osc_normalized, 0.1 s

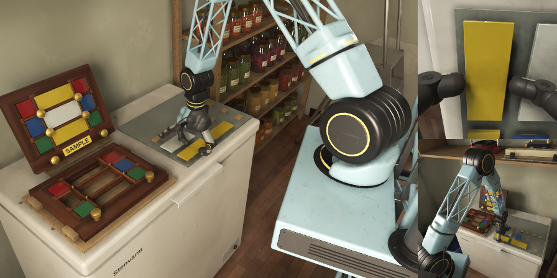R 543 -243 874, 2 0 -100, 96 -27 2, 47, tips 0 -36 158, 30 125 157, 0 34 161, -30 124 157. Base. Camera 141 690 1649, 28 -76 -58, -93 -37 4

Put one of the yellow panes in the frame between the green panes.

[0.000, 0.000, 0.000, 0.000, 0.000, 0.000, 0.42, 0.000, 0.011, 0.000, 0.000, 0.000, 0.000, 0.000, -0.019, 0.001, 0.000, 0.000, 0.000, 0.000, 0.000, 0.000]
